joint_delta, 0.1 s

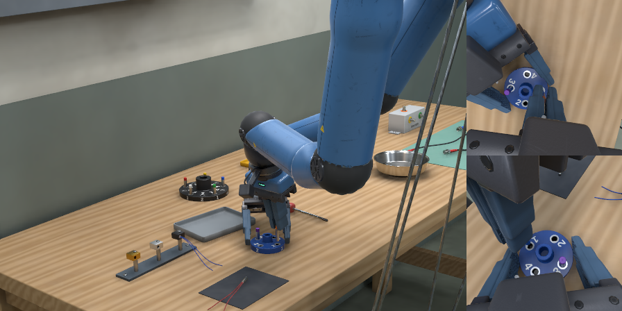R joints -1 22 44 41 -96 -129, 427 -61 22, -43 64 -63, 84 55 -1, 74. L joints -34 6 88 14 -88 -66, 397 -60 64, -5 -25 -97, -98 18 0, 7. Torso joints 788. Base. Camera -376 1274 685, 53 -80 -29, -84 -54 -3

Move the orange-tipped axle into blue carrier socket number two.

R499501494497508498486 L497478528481526646494 B500500500
